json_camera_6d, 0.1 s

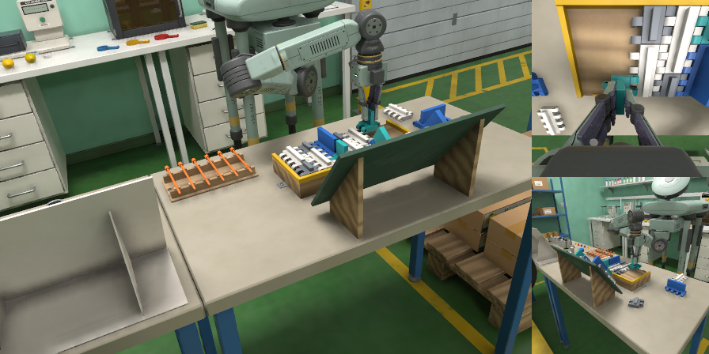R 291 -181 1252, 10 86 51, -91 28 -29, 11. Base. Camera 1462, -10 -86 -51
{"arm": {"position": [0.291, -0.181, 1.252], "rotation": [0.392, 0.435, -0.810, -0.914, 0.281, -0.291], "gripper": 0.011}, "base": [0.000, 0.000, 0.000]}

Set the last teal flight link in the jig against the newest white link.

{"arm": {"position": [0.292, -0.180, 1.254], "rotation": [0.392, 0.436, -0.810, -0.915, 0.281, -0.291], "gripper": 0.000}, "base": [0.000, 0.000, 0.000]}
